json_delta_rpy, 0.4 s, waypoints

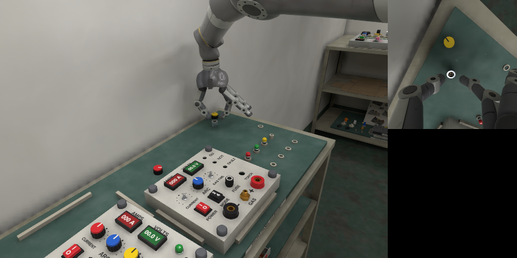R 730 -209 72, -6 -2 -100, -85 -52 6, 32, tips 0 -28 176, 30 123 159, 0 27 178, -30 125 157. Base. Camera 179 510 501, 60 -65 -48, -75 -66 -5

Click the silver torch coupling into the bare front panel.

{"arm": {"position": {"x": 2.2, "y": -1.3, "z": -7.4}, "rotation": {"roll": 0.0, "pitch": -0.9, "yaw": -0.2}, "thumb": {"thumb_x": 0.0, "thumb_y": 0.6, "thumb_z": -0.1}, "index": {"index_x": 0.0, "index_y": 2.4, "index_z": -2.4}, "middle": {"middle_x": 0.0, "middle_y": 0.1, "middle_z": -0.1}, "ring": {"ring_x": 0.0, "ring_y": 0.1, "ring_z": 0.3}}}
